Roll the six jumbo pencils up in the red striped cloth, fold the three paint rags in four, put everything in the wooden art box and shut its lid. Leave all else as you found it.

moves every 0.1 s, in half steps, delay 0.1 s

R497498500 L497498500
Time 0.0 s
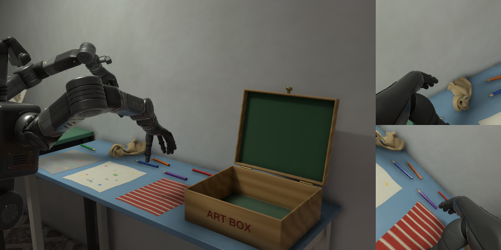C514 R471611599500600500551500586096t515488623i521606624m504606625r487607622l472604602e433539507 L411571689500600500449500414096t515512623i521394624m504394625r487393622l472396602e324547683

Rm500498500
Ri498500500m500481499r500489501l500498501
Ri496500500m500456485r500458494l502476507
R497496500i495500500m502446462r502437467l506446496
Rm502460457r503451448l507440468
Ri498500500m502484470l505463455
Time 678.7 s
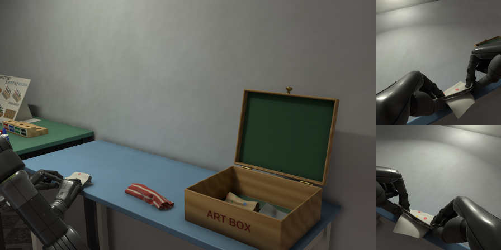C514 R392645602519536591518407533000t513540625i524550626m502551626r491540558l479541552e419638484 L373645616586536536471593477000t514460626i523446627m501448626r490460559l479460553e247645601

R501466502485500514500r499501499l500501499e513488500 L505468509484500512500
R502470503484500515500 L505468509484500512500r499499499l500499499
R504474505483500514500r500501499 L505470506483500514500l500499499
R505474506483500514500r500502499 L505472506482500516500t501473489r500498499
R505474506481500515500 L505474506482500516500
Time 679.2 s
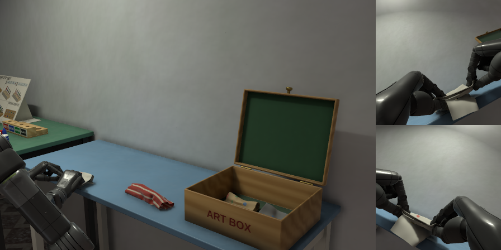C514 R392638603514550585528415545000t513540625i524550626m502550626r490542556l478542551e423635485 L374639618582550530462585464000t516459626i526447627m502453624r490459556l478459551e248644604

R505474506482500516500 L505476506482500516500
R505474506482500516500 L505476506481500515500
R506474505484500515500 L505474506481500515500
R508474507483500514500 L506476508481500515500
R508474507481500515500 L507476509482500516500
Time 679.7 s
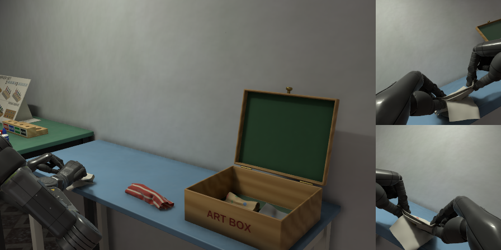C514 R393633604507563578538426556000t513540625i524550626m502550626r490543556l478542551e427632489 L375634619575563522452574453000t516459626i526447627m502453624r490457556l478459551e252640614

R507472509481500515500 L507474509482500516500
R507474509481500515500e528470536 L507472509482500516500
R507472509484500515500e528468536 L507472509481500515500
R509472508484500515500 L509472511483500514500
R510472510481500515500 L509472511482500516500
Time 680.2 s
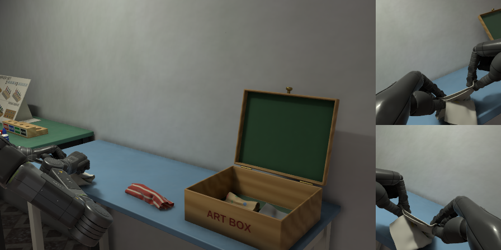C514 R395628606499574567546441566000t513540625i524550626m502550626r490543556l478542551e433625498 L377629621566575511443559442000t516459626i526447626m502453624r490457556l478459551e260635626

R509474511481500515500 L509472511482500516500
R509472511481500515500 L509472511482500516500
R509474508481500515500 L507472509483500514500
R509470508484500515500 L509470511483500514500e537466532
R507470509484500515500 L509472511481500515500
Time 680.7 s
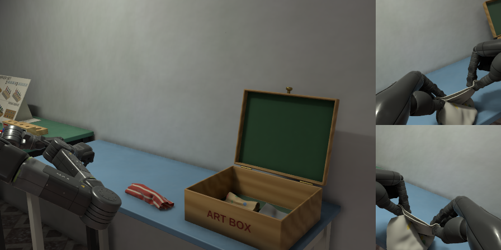C514 R397621609487584553553461575000t513540625i524550626m502550626r490543556l478542551e439617508 L379622624554584497436539434000t516459626i526447626m502453624r490457556l478459551e272627636

R509470511484500512500 L509468511484500515500
R510468510486498511500 L509468511487500513500
R510466510487500510500 L510466513489500511500
R511464511489500511500 L510466513487500510500
R510468513487500510500 L510466513489500509500
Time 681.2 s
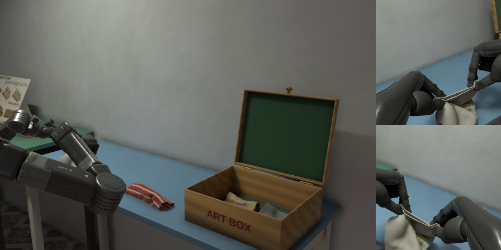C514 R399615611479588543556475579000t513540625i524550626m502550626r490543556l478542551e441611514 L381616627545588487433524430000t516459626i526447626m502453624r490457556l478459551e280621641

R510472510489500509500 L509472511491500507500
R506476508492500506500 L506476508492500506500
R505482504495500504500e505482509 L504482505494500505500
R501486502497500502500e504486505 L500488503
Re503492500
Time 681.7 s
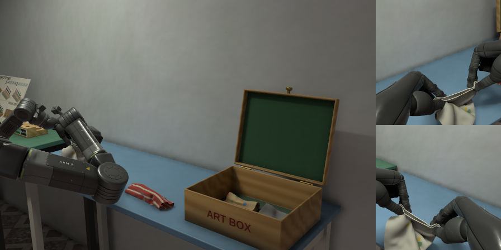C514 R401609614473589536558485580000t513540625i524550626m502550626r490543556l478542551e442605519 L383610629540589479432514428000t516459626i526447626m502453624r490457556l478459551e286616643

hold
L499498498
hold
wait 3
R504502502502500499500 L502502503
R508506507 L507506509502500499500
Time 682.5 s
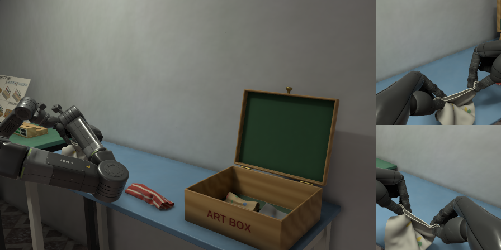C514 R401609614473590535558486580000t513540625i524550626m502550626r490543556l478542551e442604519 L383609629540589479432514428000t516459626i526447626m502453624r490457556l478459551e286616643

R513512513503500498500 L512512516503500498500
R516516518505500496500 L515514519505500496500
R518518519506500495500 L516516521506500495500
R518520519506500495500 L516518521506500495500
R515520516506500495500 L514520517508500494500
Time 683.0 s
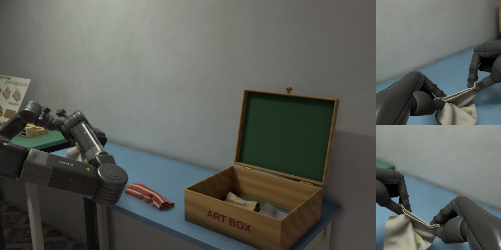C514 R405613619475589539557481580000t513540625i524550626m502550626r490543556l478542551e441607519 L387613634542589483432518429000t516459626i526447626m502453624r490457556l478459551e286618642

R511524514508500494500 L510522513509500493500
R506526508513500490500 L504526505511500489500
R501530502516500488500 L499530498515500486500
R495530494517500486500 L494532492518500484500
R491530489519500485500 L490528490519500485500
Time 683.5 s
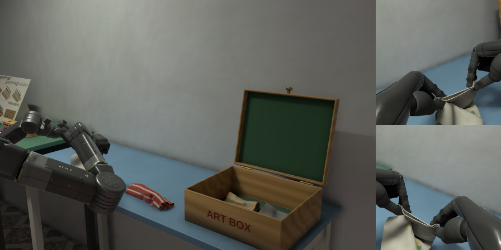C514 R407619621482587546555470578000t513540625i524550626m502550626r490543556l478542551e440612515 L389620636549587491434530431000t516459626i526447626m502453624r490457556l478459551e282622640

R488526484519500485500 L486526485519500485500
R485524481519500485500 L484524482518500484500
R484524479519500485500 L484524479518500484500e458530472
R481524479519500482500e482534464 L484522479518500484500e459528471
R482522481519500482500e480532465 L482522481519500485500
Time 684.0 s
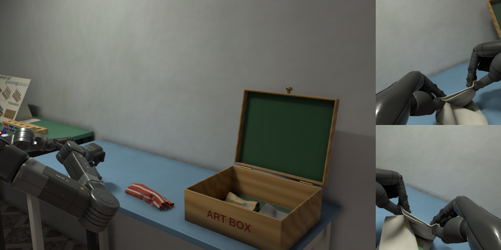C514 R404627618494579561549449570000t513540625i524550626m502550626r490543556l478542551e435623505 L386627632561579505440551439000t516459626i526447626m502453624r490457556l478459551e270632631

R481522479519500485500e476534463 L481524479521500484500
R484524479519500485500e472536461 L481524479519500482500
R484524479521502484500e469536461 L483524478518500484500
R484524479519500482500e466536460 L484522479518500484500
R481524479521500484500e464534460 L482522481521500484500
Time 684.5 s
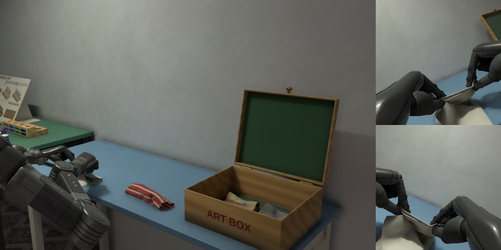C514 R401632614503569573542433561000t514540625i524550626m502550626r490543556l478542551e430629498 L383632628570569516447566447000t516459626i526447626m502453624r490457556l478459551e262638622

R483522478519500485500e462532461 L482522481519500482500
R481522479519500485500e460530462 L482522481519500482500
R483522478518500484500e460530462 L483522478518500484500
R483522478519500482500e459528464 L481522479519500485500
R483522478521500484500e461524467 L481520479519500482500
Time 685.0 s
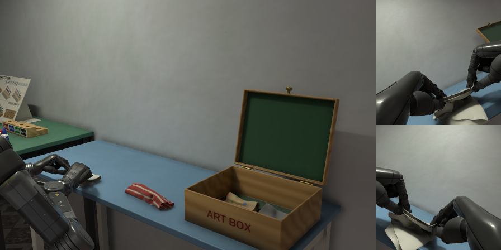C514 R397637609511555582532419550000t514540625i524550626m502550626r490543556l478542551e421637488 L379637624579555527457581459000t516459626i526447626m502453624r490457556l478459551e254646606

R481522479521500484500e465518471 L482518481519498482500
R484518482517500486500e473512478 L485514481516498485500e504530362
R489512486511500489500 L489516486514500492500e508516400
R491512489510500490500 L490520490509500495500
R491514489511500491500 L490518490509500493500
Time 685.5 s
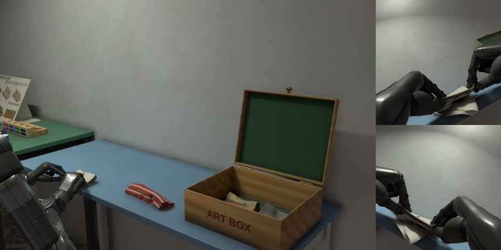C514 R393641604517542589522410538000t514540625i524550626m502550626r490543556l478542551e413642481 L375641619584542534467590471000t516459626i526447626m502453624r490457556l478459551e252653577

R489514489513500490500 L489512489513500490500
R489514489513500490500 L487510487514500489500
R490512490511500491500 L489512489510500490500
R494508492506500495500 L494508492507502492500
R498502497503500498500 L499504498
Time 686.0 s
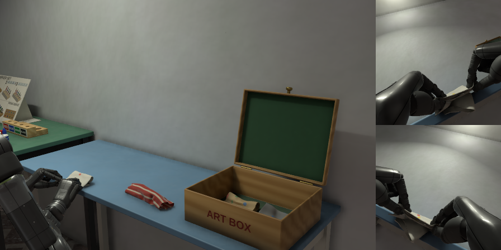C514 R391644602520531593515405528000t514540625i524550626m502550626r490543556l478542551e411642480 L373644616587532537474594480000t516458626i526447627m502453624r490457556l478459551e247649589

hold
R500500500
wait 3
L500502500t501474490i494514495m503507496r499500500
L499504498t500482493i496511496m503504497r499501502l500501501
L497506500t499498498i498501498m502495500r500502506l501502505
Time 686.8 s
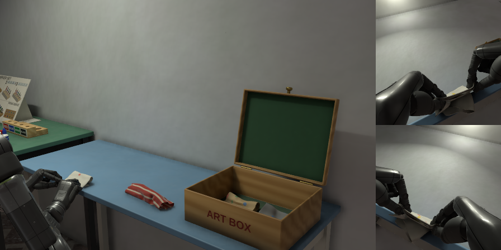C514 R391645601520530593514405528000t514540625i524550626m502550626r490543556l478542551e411643480 L373645616588531537475595481000t516458626i525447627m504453624r490457556l478459551e247648591

L497506500i499504499m500498501r500502509l501502508
L496504498t497504498i498496499m500492501
L493502498t497503499i498502498m501494501r500500504
L492500496t497508499i498493498m501489501l500500502
L493498498t499510500i498491497m501488500l500500501
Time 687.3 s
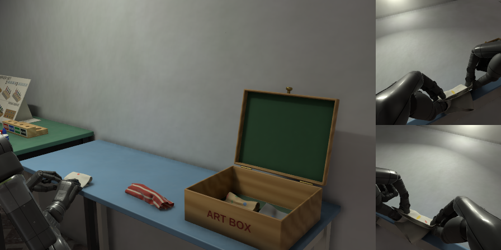C514 R391645601520530593515405528000t514540625i524550626m503550626r490543556l478542551e411643480 L371646615588531537475595481002t515462624i524444626m506444625r490460565l479461559e245647592

L496498498t500507500i500492499m500493500
L497498500i501497501m500498500
hold
hold
hold
L500500497
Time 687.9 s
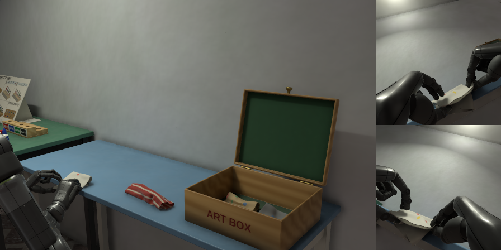C514 R391645601520530593514405528000t514540625i524550626m503550626r490543556l478542551e411643480 L370646615588531537475595481019t515470624i524436625m507436626r490460566l479461560e244647592

L502500493
L503498490
L503498490t500498501i500503500m500503500
L501500494t500498500i500502500m499502499
L499502496t501492498i499504499m499505498r500500498l500500498
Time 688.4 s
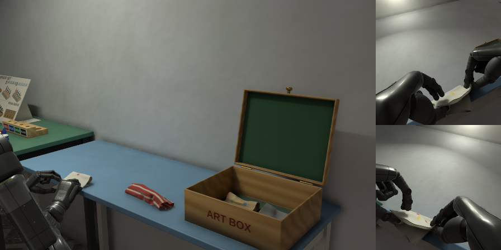C514 R391645601520530593514405528000t514540625i524550626m503550626r490543556l478542551e411643480 L371646613588531537475595481016t515469625i524438625m507437626r490460566l479461560e245647590

L499502498t500496500i500504500m500504500r500500501l501500500
L499502498t500496499i500502500m500502500r500501500l501500500
Lt500502501m500500501r500500501l500500501
L499500498t500498500i500505500m500504500
Lt500498501i500504500
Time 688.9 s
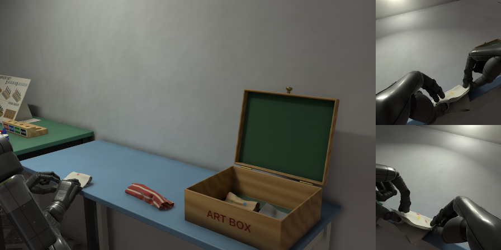C514 R391645601520530593514405528000t514540625i524550626m503550626r490543556l478542551e411643480 L370646613588531537475595481008t515465624i524442625m506442625r490460566l479461560e245647590

Lt500496500i500505500m500505500
Lt500496500i500505500m500505500
Lt500496500i500505500m500505500
Lt500496500i500506499m500505500
Lt500493500i500506499m500506500
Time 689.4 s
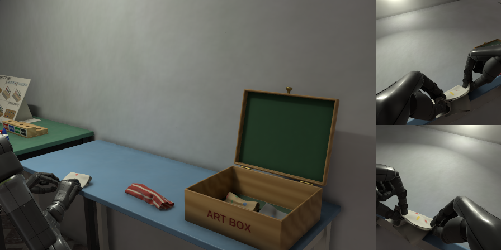C514 R391645601520530593514405528000t514540625i524550626m503550626r490543556l478542551e411643480 L370647613588531537475595481000t515462625i524448626m506448626r490460566l479461560e244647590

Lt500493499i499503499m500503499
Lt501486495i497507497m499507496r500500499l500500499
Lt502476491i496511496m498512493r500500497l501500497
Lt503472489i496513495m498514493
Lr500500497l501499497
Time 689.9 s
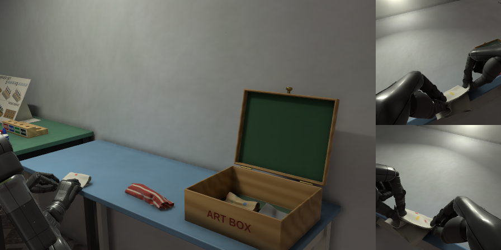C514 R391645601520530593514405528000t514540625i524550626m503550626r490543556l478542551e411643480 L370646613588531537475595481000t514462626i524452625m505450626r490460564l479461558e244647590

Lm499513493r500500497l501500497
Lr500500497l500500498
Lt502472489r500500497l500500498
Lr500499497l500500498
Ll500499498
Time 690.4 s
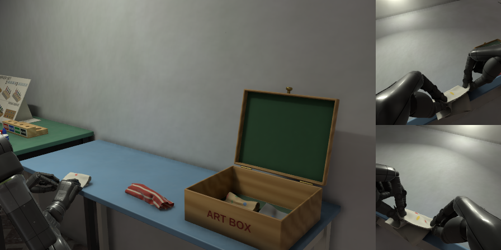C514 R391645601520530593514405528000t514540625i524550626m503550626r490543556l478542551e411643480 L370647613588531537475595481000t516461626i526452625m509449627r490460559l479461554e244647590

Lr500499498l500499498
Lr500499498
Ll500499499
Lr499499499
R500496500 L501498502r499499499l500499499
R501492502498500501500 L501494504e501502489
R501488502495500504500 L503490508498498501500r500499499e502504483
R502484503492500503500 L506484511495498504500
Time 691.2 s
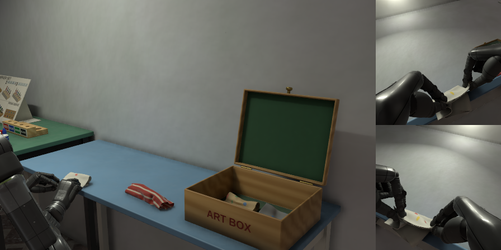C514 R391644602520531593515405528000t514540625i524550626m503550626r490543556l478542551e411642480 L371646613588531537475595480000t516461626i526452625m508449627r490458556l478458551e245648589

R502482503492500503500 L509482511
R504480505494500505500 L509480511496500505500
R504480505492500506500 L509482511496500505500
R506480505492500506500 L507480512495500504500
R506480505492500506500 L510482513494500505500
